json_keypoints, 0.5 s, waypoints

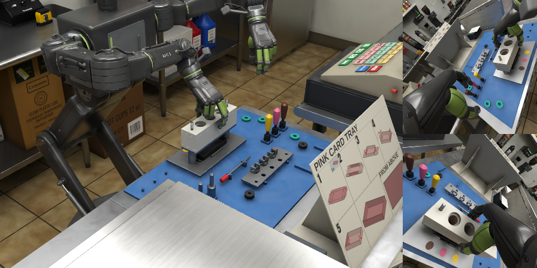R 432 4 137, -1 -2 -100, 100 0 -1, 69, tips 15 4 125, 24 88 125, 6 89 126, -10 40 63, -21 39 58. L 433 259 220, 0 -1 -100, -82 58 0, 55, tips 15 -12 125, 24 -82 125, 6 -82 125, -10 -40 66, -21 -39 60. Base. Camera 1179 -1021 908, -51 67 -55, 79 61 0
{"right": {"points": [433.2, 7.0, 257.0, 387.9, 4.3, 137.4, 477.0, 3.9, 136.8], "thumb": [15.4, 4.4, 124.6], "index": [23.7, 88.4, 125.5], "middle": [6.3, 88.9, 125.9], "ring": [-9.9, 40.2, 62.9], "little": [-21.4, 39.3, 57.8]}, "left": {"points": [433.3, 259.8, 340.2, 402.1, 280.4, 220.1, 463.5, 237.2, 220.2], "thumb": [15.2, -12.0, 124.6], "index": [23.7, -81.9, 125.4], "middle": [6.2, -82.3, 124.9], "ring": [-9.7, -40.2, 66.1], "little": [-21.4, -38.9, 60.0]}, "base": [0.0, 0.0, 0.000]}

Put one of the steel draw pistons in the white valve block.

{"right": {"points": [432.9, 7.1, 280.5, 387.8, 4.3, 160.7, 476.6, 3.9, 160.2], "thumb": [15.4, 4.7, 124.7], "index": [23.7, 88.8, 125.5], "middle": [6.3, 88.7, 125.9], "ring": [-9.9, 40.4, 65.7], "little": [-21.0, 39.0, 59.3]}, "left": {"points": [433.2, 259.7, 340.3, 401.9, 280.5, 220.3, 463.4, 237.1, 220.4], "thumb": [15.0, -12.5, 124.5], "index": [23.7, -81.3, 125.4], "middle": [6.5, -82.0, 125.1], "ring": [-9.5, -40.2, 66.2], "little": [-20.8, -38.8, 59.3]}}
